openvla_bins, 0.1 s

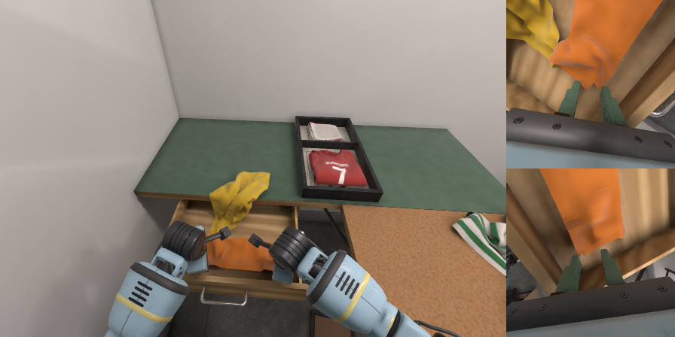R 83 277 671, 2 51 86, 22 -84 49, 33. L -146 260 687, 2 50 87, 19 85 -49, 33. Base. Head 5 42. Camera 1412, 0 -74 -67

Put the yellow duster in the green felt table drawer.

129 123 123 128 128 128 84 127 123 123 128 128 128 86 128 128 128 128 128
